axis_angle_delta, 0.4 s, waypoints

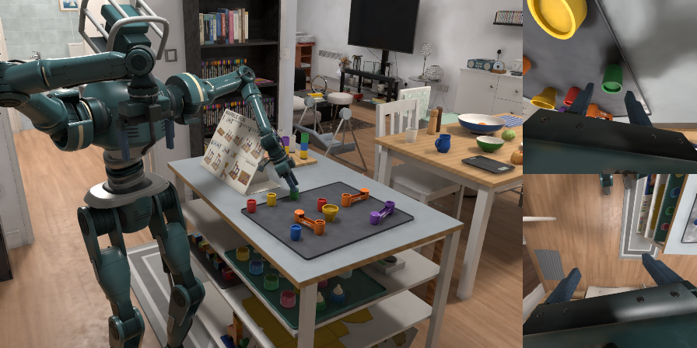R 443 -187 431, 0 0 -100, 0 100 0, 110. L 291 545 66, 39 31 -87, -61 79 1, 56. Base. Camera 1341 -721 779, -65 66 -38, 71 70 1

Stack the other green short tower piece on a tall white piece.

right position: 0.0 0.0 0.0
left position: -0.1 0.0 -3.1
